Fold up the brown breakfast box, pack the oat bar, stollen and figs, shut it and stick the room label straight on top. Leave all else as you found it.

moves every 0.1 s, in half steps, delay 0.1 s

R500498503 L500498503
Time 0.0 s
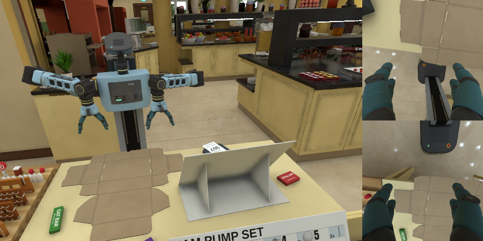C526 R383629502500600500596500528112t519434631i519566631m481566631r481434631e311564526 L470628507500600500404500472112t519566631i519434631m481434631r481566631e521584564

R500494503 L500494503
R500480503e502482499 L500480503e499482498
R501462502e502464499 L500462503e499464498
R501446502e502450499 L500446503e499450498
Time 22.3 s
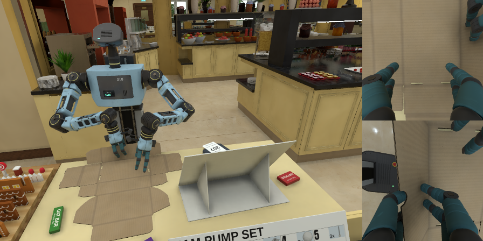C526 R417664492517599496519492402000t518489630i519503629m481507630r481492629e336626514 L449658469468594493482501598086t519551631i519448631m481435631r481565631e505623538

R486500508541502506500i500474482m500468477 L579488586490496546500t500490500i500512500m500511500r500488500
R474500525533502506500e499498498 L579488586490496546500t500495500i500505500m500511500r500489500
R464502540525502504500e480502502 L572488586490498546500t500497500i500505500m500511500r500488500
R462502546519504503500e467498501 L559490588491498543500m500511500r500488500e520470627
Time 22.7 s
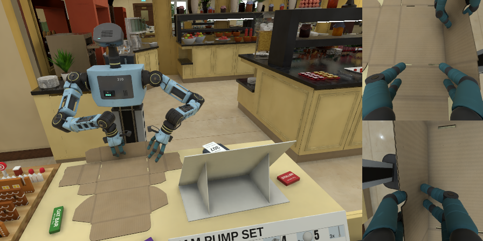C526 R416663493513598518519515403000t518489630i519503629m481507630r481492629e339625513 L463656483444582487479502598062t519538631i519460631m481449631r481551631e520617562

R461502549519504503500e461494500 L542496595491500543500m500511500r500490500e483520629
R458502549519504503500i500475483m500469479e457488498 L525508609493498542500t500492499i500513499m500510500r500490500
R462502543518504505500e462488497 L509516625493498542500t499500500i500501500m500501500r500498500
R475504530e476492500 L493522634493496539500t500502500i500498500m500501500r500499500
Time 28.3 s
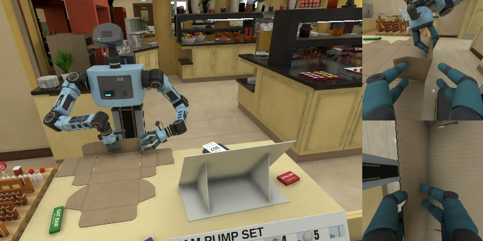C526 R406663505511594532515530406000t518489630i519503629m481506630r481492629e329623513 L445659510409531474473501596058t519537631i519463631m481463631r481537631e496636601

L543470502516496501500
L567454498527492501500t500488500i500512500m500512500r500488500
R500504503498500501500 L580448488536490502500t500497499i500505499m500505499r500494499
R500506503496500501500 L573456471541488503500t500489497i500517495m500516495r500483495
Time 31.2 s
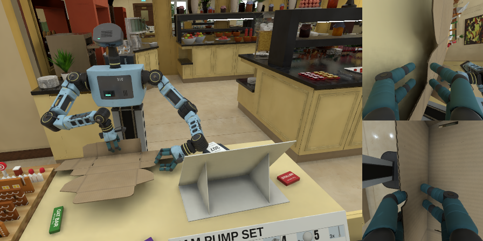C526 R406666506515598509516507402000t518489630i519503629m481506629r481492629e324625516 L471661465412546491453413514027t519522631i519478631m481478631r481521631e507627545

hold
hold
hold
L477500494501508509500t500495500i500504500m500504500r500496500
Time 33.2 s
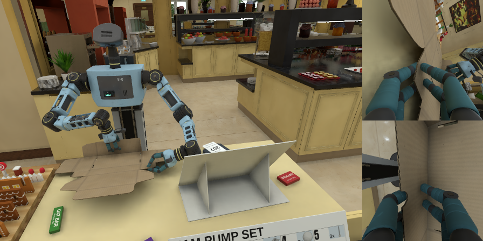C526 R406665505513597523516521403000t518489630i519503629m481506629r481492629e326624515 L460662463407536494465419546000t519502629i519489632m481493630r481507631e500630541

R501494494518500505500 L496506515451500493500t500484490r500469479
R500496497511500502500 L495502518451500493500i500535477
R500498500506500501500 L495496518451500493500m500528480
R500500500 L495492521449500494500e511510551
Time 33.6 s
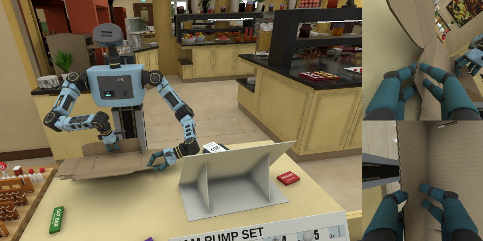C526 R406664505511594532516530406000t518489630i519503629m481506629r481492629e329624514 L460663465409537483462436566000t519501628i519489632m481494630r481507630e502633549

L495492521448500492500
L495492521448500492500
L493494522451500493500
L495494521451502493500i500535476
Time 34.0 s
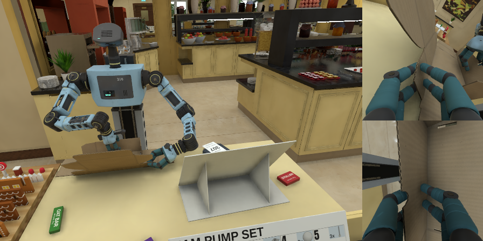C526 R406663505511594532516530406000t518489630i519503629m481505629r481492629e329624514 L460662468411535472459459581000t519501628i519489632m481494630r481507630e504635558

Rt501519490i499480489r499530480 L493496522451502493500
L493498522449502494500
L493500522449500494500
L493502522451500493500
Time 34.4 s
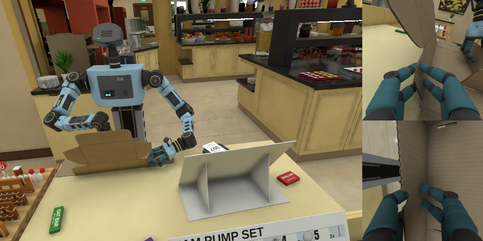C526 R406663505511594532516530406000t519489630i519503629m481505629r481492629e329624514 L459661471412530464458485590000t519501628i519489632m481494630r481507630e503638566

L495504521454500493500
L496504515467500494500
hold
hold
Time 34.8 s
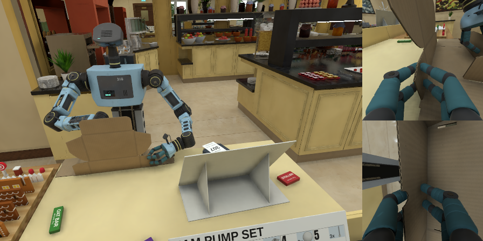C526 R406663505511594532516530406000t519489630i519503629m481505629r481492629e329624514 L459660473413524457458508590000t519501628i519489632m481494630r481507630e500641573

hold
hold
L499504496514502502500t500492496i500520490m500515492r500483491
L499504488531502505500t500499500i500499500m500501500r500501500
L500502483541500506500t500502500i500498500m500498500r500502500
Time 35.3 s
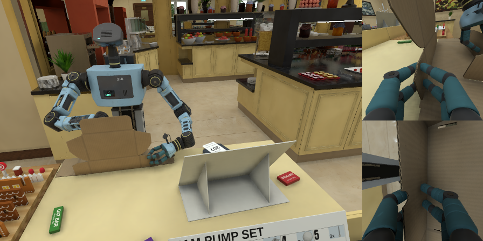C526 R406663505511594532516530406000t519489630i519503629m481505629r481492629e329624514 L459660473413524457458508590000t519502629i519489632m481493630r481507630e500641573

L500502483546500507500t500504500i500497500m500496500r500504500
L500502483546500507500t500513501i500493499m500489500r500509500
L501502484546500507500t500520502i500487498m500483501r500518500
L501502484545500508500t500517501i500488497r500517499
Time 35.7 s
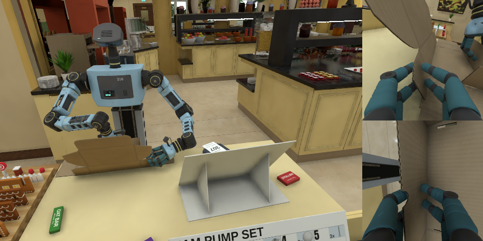C526 R406663505511594532516530406000t519489630i519503629m481505629r481492629e329624514 L459661470412530464458484589010t519507629i519481633m481489630r481513631e503638566

L504500488545498508500t500511501i500491497m500492500r500509500
L504500492544496511500r500502500
L504498499542494515500m500499500
L502494506543492516500i500501500m500499500r500498500
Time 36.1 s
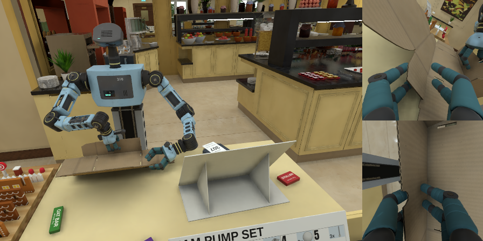C526 R406663505511594532516530406000t519489630i519503629m481505629r481492629e329624514 L459662468410534472459458581040t519524631i519468630m481475631r481527631e504636560

L501488512542492515500i500503500r500499500
L493474517543492509500i500504501
L483460524542492505500i500505501
L464450525539492497500i500505501
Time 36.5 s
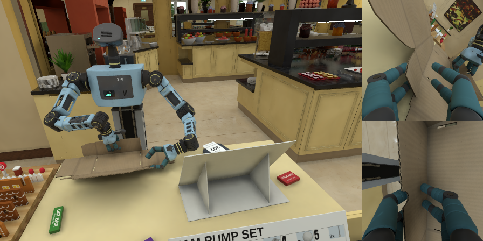C526 R406663505511594532516530406000t519489630i519503629m481505629r481492629e329624514 L460660470408532476461436566041t519525631i519468630m481475631r481526631e505635559

L446446523534490493500i500505500e530474511
L429452510529488489500i500505500
L418464498527486486500
L417482482527486483500i500505500
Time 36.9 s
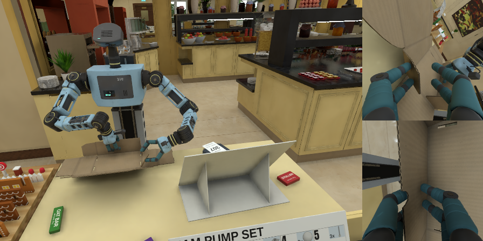C526 R406663505511594532516530406000t519489630i519503629m481505629r481492629e329624514 L452652473411540479455425548038t519525631i519471631m481474631r481526631e510631561

L419496468530488484500
Rt500519490m500469477r500531478 L430512459536490485500
L442524452540490487500
L458532454544492489500
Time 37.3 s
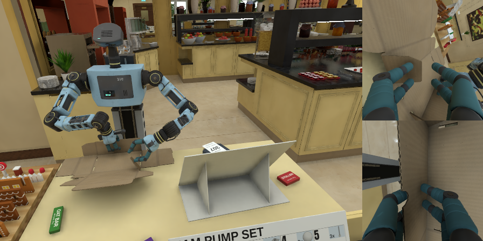C526 R406663505511594532516530406000t519489630i519503629m481505629r481491630e329624514 L439651468417552481445423531034t519525631i519475631m481474631r481526631e508630551

L467536457545494491500
L476536463544496494500i500499500
L483536468543498495500i500498500
L490530478535498498500i500497500
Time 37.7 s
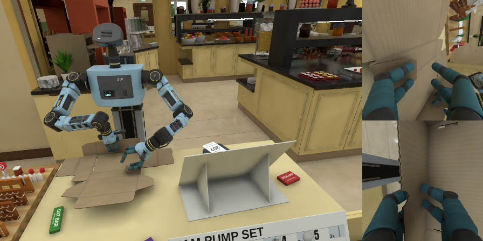C526 R406663505511594532516530406000t519489630i519503629m481505629r481491629e329624514 L433657461420560493440420508032t519525631i519476631m481474631r481526631e499629538

L492522486526498499500i500496501
Li500496501
L497502500i500496501
L503490508496500501500i500496501
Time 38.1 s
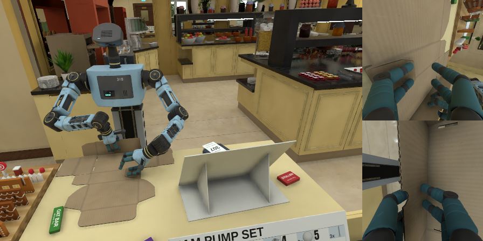C526 R406663505511594532516530406000t519489630i519503629m481505629r481491629e329624514 L432661458420560503440421493034t519525631i519475631m481474631r481526631e493628531

L509478513485502503500
L526458523474502508500
L543446531469502515500i500497500
L566446535469504522500
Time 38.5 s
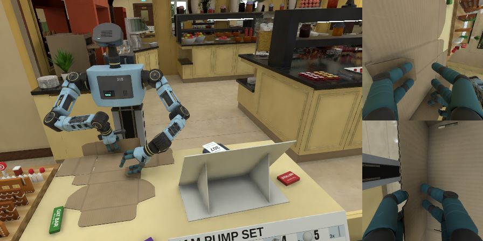C526 R406663505511594532516530406000t519489630i519503629m481505629r481491629e329624514 L433658459420559499441420499036t519525631i519472632m481474631r481526631e496628534

L583458535475506527500
L592480526482508530500i500501500
L587500520489508530500i500502500
L561506511493506522500i500504500
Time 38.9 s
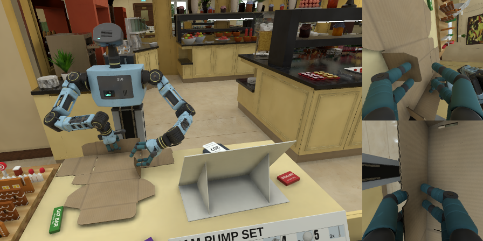C526 R406663505511594532516530406000t519489630i519503629m481505629r481492629e329624514 L446651464412547493452413513038t519525631i519470631m481474631r481526631e504629544

L531504505
hold
hold
hold
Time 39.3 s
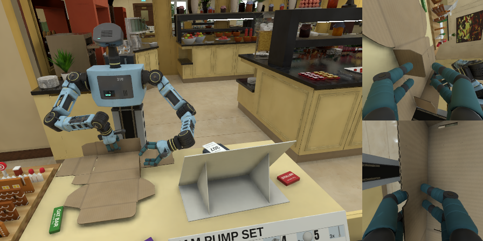C526 R406663505511594532516530406000t519489630i519503629m481505629r481491629e329624514 L453652466408539494461410517035t519525631i519474631m481474631r481526631e505629546

hold
L509498489497486502500t500507500i500495500m500494500r500506500
L523496477495470506500t500516500i500485500m500485500r500515500
R497504502 L532496468492458510500
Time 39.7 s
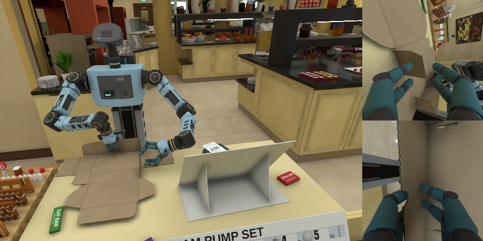C526 R406663505511594532516530406000t519489630i519503629m481505629r481491629e329624514 L454652465408538490461409516041t519529631i519472632m481472631r481528631e505629546

L534494464491454511500
R497504502501498502500 L533494463489454512500
L530494459490456514500
L523496452494460519500
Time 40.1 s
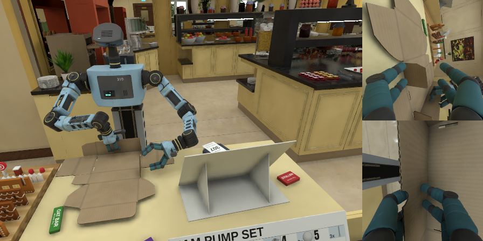C526 R406663505511594532516530406000t519489629i519503629m481505629r481491630e329624514 L460651458412531465464408511064t519540631i519460631m481460631r481540631e506632553

R495504503 L513498442496466525500
Rt499518490i501481489m501470478r501531477 L491500435497476531500
L469502438500486534500
L442504452501492536500
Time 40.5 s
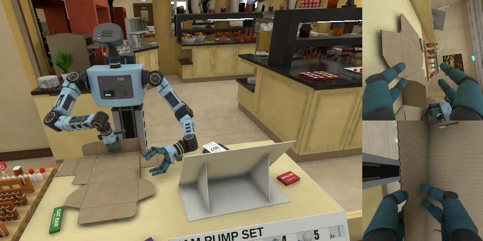C526 R406663505511594532516530406000t518489629i519503629m481505629r481492629e329624514 L462650447416517449476403507065t519541631i519459631m481460631r481540631e502636553

L427504473501496536500
L428500499495498528500
L444494522487502519500
L462482536475508506500
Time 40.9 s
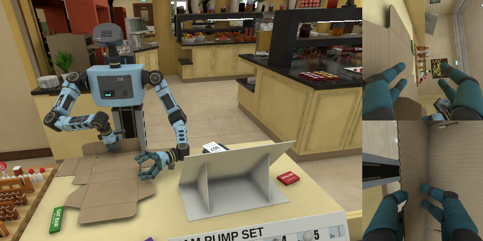C526 R406663505511594532516530406000t518489629i519503629m481505629r481492629e329624514 L451650443415500447495400508065t519541631i519459631m481460631r481540631e492640548

L477474540464512498500
L484470540460514491500e501502509
L487468541456516489500e505500507
L489470544456516486500
